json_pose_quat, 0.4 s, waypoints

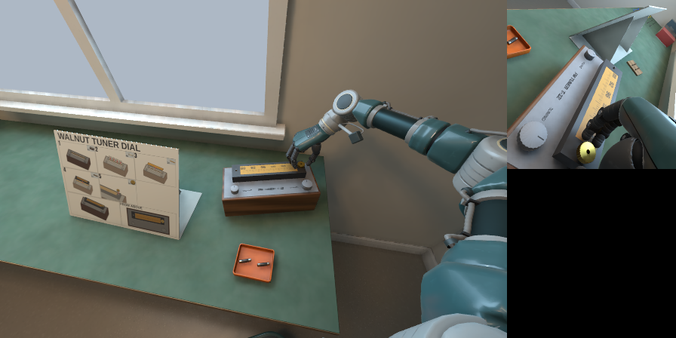R 548 -304 954, 0 0 -100, 17 99 0, 30, tips 15 24 125, 24 70 126, 6 69 125, -10 41 66, -21 39 60. Base. Camera 130 -26 1433, 66 -17 -73, -26 -97 0
{"arm": {"position": [0.548, -0.304, 0.954], "rotation": [0.001, 0.085, 0.996, -0.002], "gripper": 0.030, "thumb": [0.015, 0.024, 0.125], "index": [0.024, 0.070, 0.126], "middle": [0.006, 0.069, 0.125], "ring": [-0.010, 0.041, 0.066], "little": [-0.021, 0.039, 0.060]}, "base": [0.000, 0.000, 0.000]}

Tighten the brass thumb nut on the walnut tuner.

{"arm": {"position": [0.550, -0.301, 0.954], "rotation": [0.000, -0.380, 0.925, 0.000], "gripper": 0.024, "thumb": [0.015, 0.029, 0.125], "index": [0.024, 0.065, 0.126], "middle": [0.006, 0.065, 0.125]}}
